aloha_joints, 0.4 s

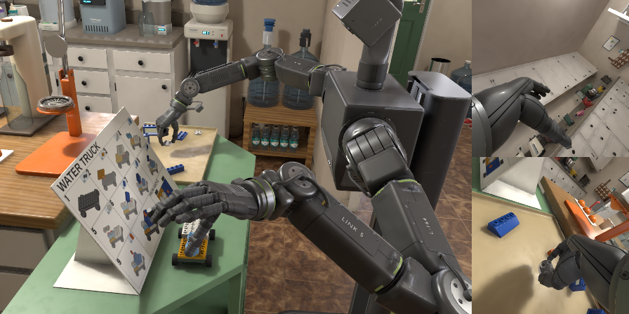R joints 91 56 -109 74 116 -40 -33, 610 -322 53, 0 0 -100, 78 62 0, 16, tips 13 19 104, 13 59 105, 6 37 57, -8 35 52, -18 33 47. L joints -35 62 55 139 1 -67 63, 420 518 338, 66 56 -50, -38 -32 -87, 81, tips 13 10 103, 18 -89 104, 3 -90 105, -11 -90 102, -24 -88 86. Torso joints 718. Base. Camera 328 950 690, 3 -88 -47, -100 -6 4
[-0.606, 1.088, 0.963, 2.422, 0.014, -1.177, 1.099, 1.00, 0.013, 0.010, 0.103, 0.018, -0.089, 0.104, 0.003, -0.090, 0.105, -0.011, -0.090, 0.102, -0.024, -0.088, 0.086, 1.593, 0.976, -1.900, 1.297, 2.016, -0.690, -0.572, 0.20, 0.013, 0.019, 0.104, 0.013, 0.059, 0.105, 0.006, 0.037, 0.057, -0.008, 0.035, 0.052, -0.018, 0.033, 0.047, 0.718, 0.000, 0.000, 0.000]

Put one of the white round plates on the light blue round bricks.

[-0.606, 1.087, 0.965, 2.422, 0.016, -1.177, 1.098, 1.00, 0.013, 0.010, 0.103, 0.018, -0.089, 0.104, 0.003, -0.089, 0.105, -0.011, -0.090, 0.102, -0.024, -0.088, 0.086, 1.678, 1.003, -1.951, 1.451, 1.904, -0.672, -0.389, 0.01, 0.013, 0.024, 0.103, 0.013, 0.055, 0.105, 0.006, 0.037, 0.057, -0.008, 0.035, 0.052, -0.017, 0.033, 0.047, 0.717, 0.000, 0.000, 0.000]
